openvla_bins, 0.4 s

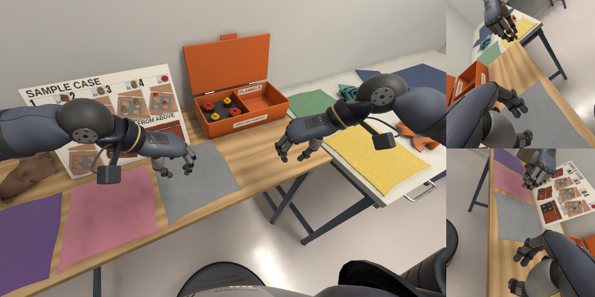R 192 23 480, 0 64 77, -99 -9 7, 26, tips 15 26 125, 24 67 125, 6 67 125, -10 40 66, -21 39 59. L -117 59 449, 0 64 77, -92 30 -25, 26, tips 15 -26 124, 24 -68 125, 6 -68 125, -10 -40 66, -21 -39 59. Base. Head -8 50. Camera 1385, 0 -64 -77

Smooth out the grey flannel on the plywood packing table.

127 128 128 128 128 128 69 128 128 128 128 128 128 128 128 128 128 128 128 128 128 128 128 128 128 127 128 128 70 128 128 128 128 128 128 128 128 128 128 128 128 128 128 128 127 128 168 128 128
